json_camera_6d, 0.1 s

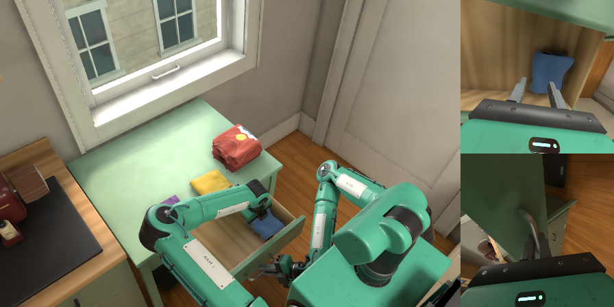R 118 416 1300, -80 13 58, 37 88 31, 10. L 98 246 1359, 8 56 82, 77 -56 31, 46. Base. Camera 1912, 1 -67 -74
{"right": {"position": [0.118, 0.416, 1.300], "rotation": [0.472, -0.465, 0.749, 0.365, 0.876, 0.314], "gripper": 0.010}, "left": {"position": [0.098, 0.246, 1.359], "rotation": [-0.635, -0.611, 0.473, 0.769, -0.559, 0.310], "gripper": 0.046}, "base": [0.000, 0.000, 0.000]}

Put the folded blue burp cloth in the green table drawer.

{"right": {"position": [0.119, 0.416, 1.299], "rotation": [0.472, -0.461, 0.751, 0.363, 0.878, 0.311], "gripper": 0.000}, "left": {"position": [0.103, 0.259, 1.378], "rotation": [-0.635, -0.615, 0.468, 0.770, -0.558, 0.310], "gripper": 0.046}, "base": [0.000, 0.000, 0.000]}
